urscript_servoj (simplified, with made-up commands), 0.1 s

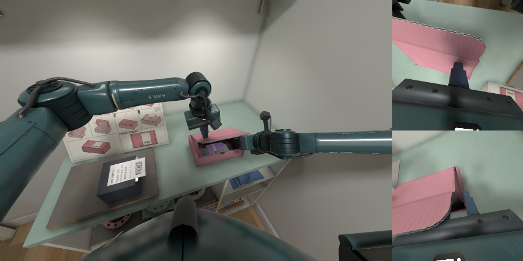R joints 98 64 -121 130 -153 51 85, 474 -220 92, 70 15 -69, 17 -98 -5, 30. L joints 93 8 -92 84 -91 78 87, 473 -65 136, 10 -15 -98, -17 97 -17, 0. Torso joints 360. Base. Camera 112 -5 493, 73 -5 -68, -7 -100 0
right: servoj([1.7091, 1.1210, -2.1149, 2.2647, -2.6644, 0.8864, 1.4786])
right: rq_move(185)
left: servoj([1.6150, 0.1437, -1.6109, 1.4718, -1.5883, 1.3655, 1.5125])
left: rq_move(255)
set_torso([0.360])
set_base([0.000, 0.000, 0.0000])

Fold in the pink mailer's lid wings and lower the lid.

right: servoj([1.7132, 1.1230, -2.1130, 2.2726, -2.6537, 0.8961, 1.4754])
left: servoj([1.6108, 0.1431, -1.6163, 1.4768, -1.5946, 1.3593, 1.5178])
left: rq_move(248)
set_base([0.000, 0.000, -0.0001])
